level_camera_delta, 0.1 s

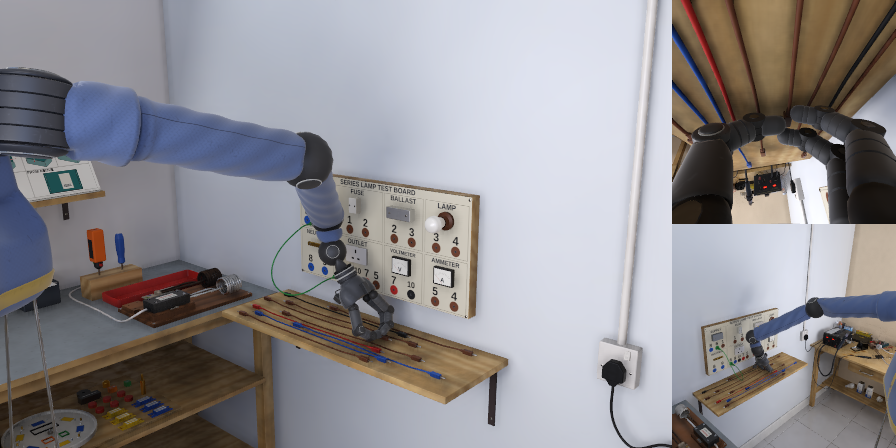R 113 742 1757, 49 84 -22, 65 -19 73, 0, tips 0 -9 158, 15 17 161, -15 3 159. Base. Camera 1577, 0 24 97, 100 1 0

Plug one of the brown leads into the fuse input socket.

R500478500500500500500t500507496i500492497m500497498 B500500500
